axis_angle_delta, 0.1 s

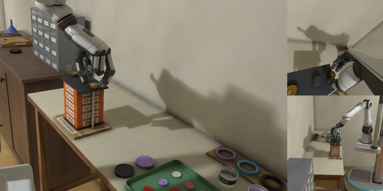R 404 372 1004, -1 -1 -100, 86 -52 0, 36, tips 21 38 176, 34 95 178, 9 95 178, -14 58 93, -31 56 84. Base. Camera 179 -520 1331, 40 84 -38, 92 -39 9

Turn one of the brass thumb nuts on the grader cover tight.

position: -0.1 0.0 0.1; rotation: 0.02 -0.01 1.00 24.6; gripper: 3.6; thumb: -0.1 0.0 0.0; index: 0.0 0.0 0.0; middle: 0.0 0.1 0.0; ring: 0.0 0.0 0.0; little: 0.0 0.0 0.0
base: 0.0 0.0 0.0
